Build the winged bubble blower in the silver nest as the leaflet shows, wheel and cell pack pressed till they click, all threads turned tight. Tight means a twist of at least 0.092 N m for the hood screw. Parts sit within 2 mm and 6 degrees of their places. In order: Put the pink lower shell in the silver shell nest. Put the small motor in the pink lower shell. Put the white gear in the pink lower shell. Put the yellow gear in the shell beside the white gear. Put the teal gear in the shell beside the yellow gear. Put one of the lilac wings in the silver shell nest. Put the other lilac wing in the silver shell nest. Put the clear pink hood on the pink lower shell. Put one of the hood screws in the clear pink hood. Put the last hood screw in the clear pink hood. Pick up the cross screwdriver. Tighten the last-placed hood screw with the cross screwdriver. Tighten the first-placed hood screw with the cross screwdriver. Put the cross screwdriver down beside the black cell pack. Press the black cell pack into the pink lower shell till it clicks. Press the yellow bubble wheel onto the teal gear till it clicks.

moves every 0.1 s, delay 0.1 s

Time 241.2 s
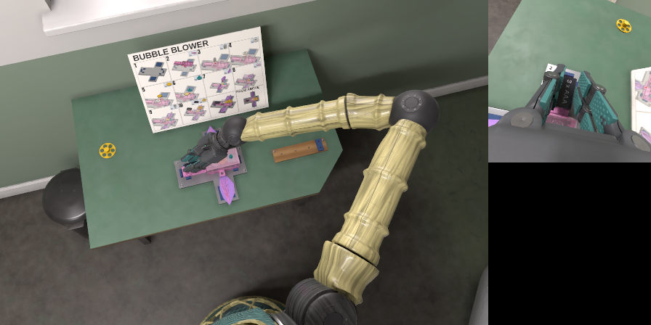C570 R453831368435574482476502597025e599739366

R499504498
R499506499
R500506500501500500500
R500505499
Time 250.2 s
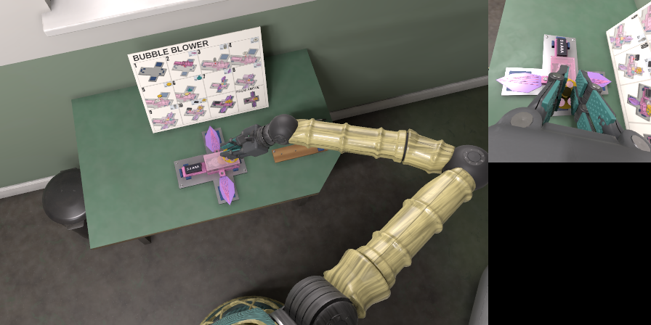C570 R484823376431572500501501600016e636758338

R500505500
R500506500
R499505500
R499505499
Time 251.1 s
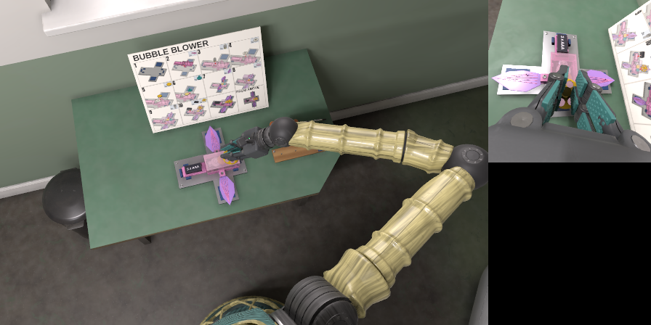C570 R484826376430571500501501600016e636758338

R499508500
R499510500
R500510500
hold
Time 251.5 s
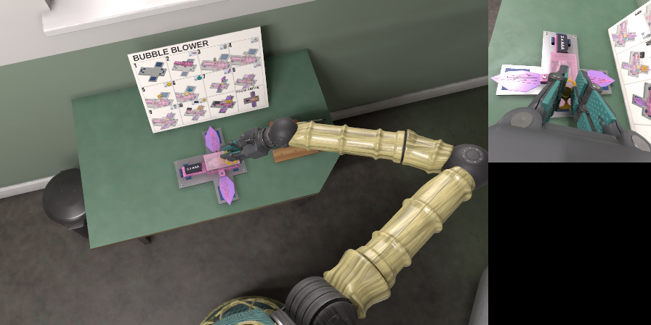C570 R484827376429571500501500600016e636758339

hold
R500506500499500498510
R500503500
R499500500
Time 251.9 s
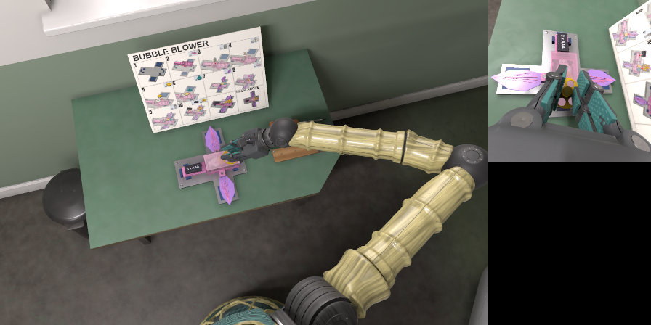C570 R484827376430571500501501600025e636758339

hold
hold
hold
hold
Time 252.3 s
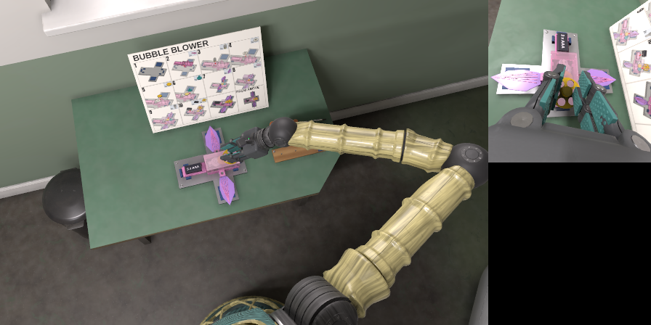C570 R484827376430572500501501600025e635757339

R500487499
R501473497500500500540
R505464486500500500540
R509461474500500500540
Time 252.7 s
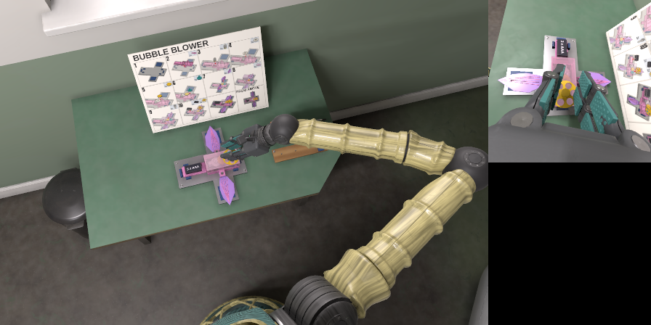C570 R485818373430572500501501600042e639762335

R513460468500500500528
R513463466
R511471471
R507480479
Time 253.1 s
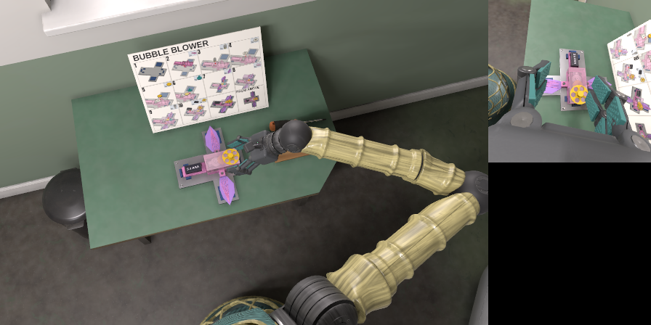C570 R491802360430572501501500600070e645775324

R503490489
R500497496
hold
hold
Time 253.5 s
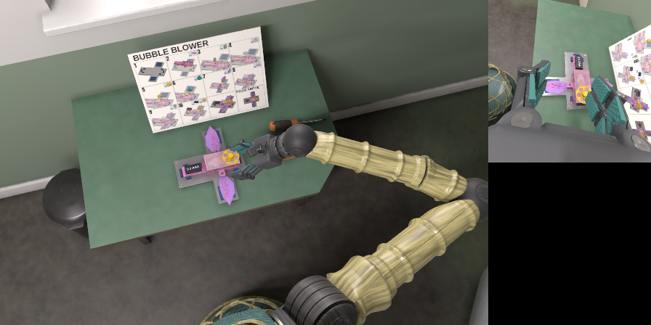C570 R492800357430572500501501600070e646777322

hold
hold
hold
R499500499
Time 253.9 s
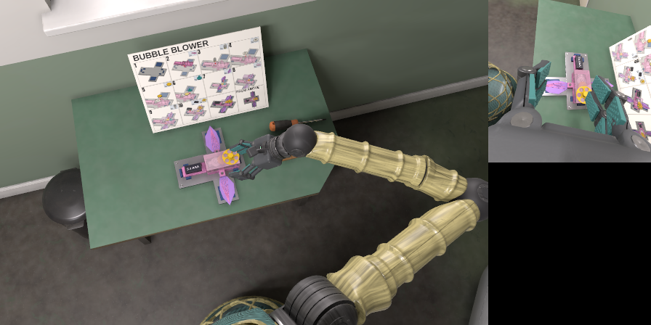C570 R492800357430572500501501600070e646777322

hold
hold
